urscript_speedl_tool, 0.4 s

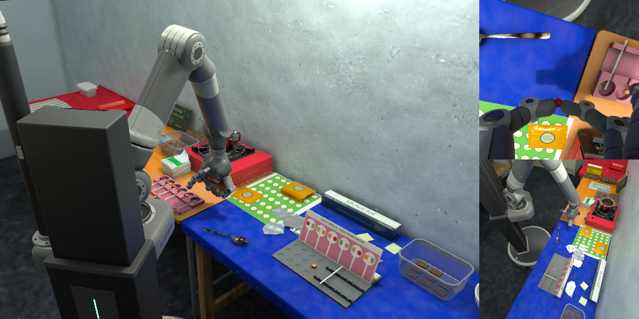R -94 830 1315, -5 100 3, -80 -6 59, 6, tips 0 -17 158, 30 113 166, 0 13 160, -30 113 166. Base. Camera 917, 0 46 89, 100 1 0

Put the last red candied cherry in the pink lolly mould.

speedl(in_tool([-0.013, 0.226, 0.057, -0.02, 0.00, -0.01]), a=5)
rq_move(251)
set_thumb([0.000, 0.000, 0.000])
set_index([0.000, 0.000, 0.000])
set_middle([0.000, 0.000, 0.000])
set_ring([0.000, 0.000, 0.000])
set_base([0.000, 0.000, 0.000])
